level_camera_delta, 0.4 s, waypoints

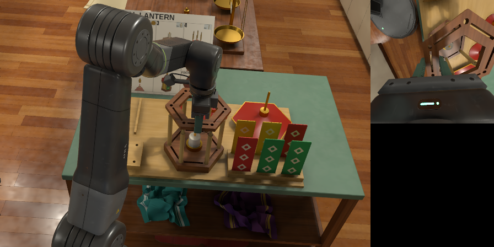R 84 826 824, 0 100 -1, 4 1 100, 34. Base. Camera 1039, 4 71 71, 100 -6 0

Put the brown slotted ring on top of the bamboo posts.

R499502501500500500490 B500500500
